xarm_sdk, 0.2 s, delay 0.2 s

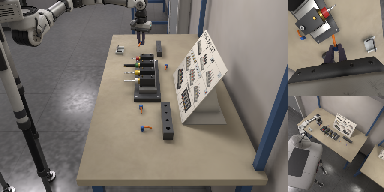R 831 42 987, 0 1 -100, -72 69 1, 15. Base. Camera 221 -1259 1610, 35 74 -57, 90 -44 0
arm.set_servo_cartesian([830.6, 41.8, 987.1, 179.6, 0.2, -133.6])
arm.set_gripper_position(114)
base.move(0.0, 0.0, 0.0)

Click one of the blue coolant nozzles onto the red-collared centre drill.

arm.set_servo_cartesian([814.3, 3.1, 994.8, 179.5, -0.1, -165.1])
arm.set_gripper_position(0)
base.move(0.0, -0.2, 0.0)
